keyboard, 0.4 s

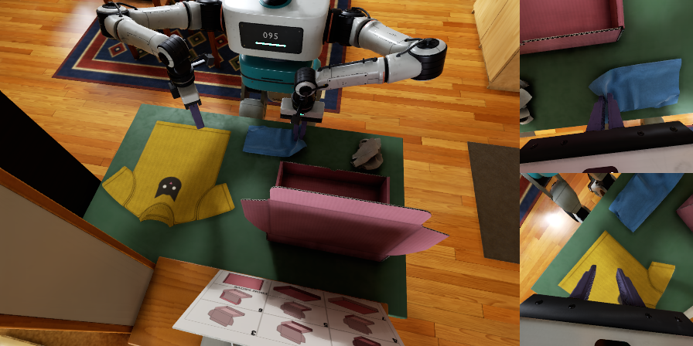R -239 751 626, 0 100 0, 38 0 -93, 48. L 94 861 619, -1 100 0, -98 -1 18, 7. Base. Camera 903, -4 87 49, 100 5 0

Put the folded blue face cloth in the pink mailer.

L> a15 r50 s1 e1
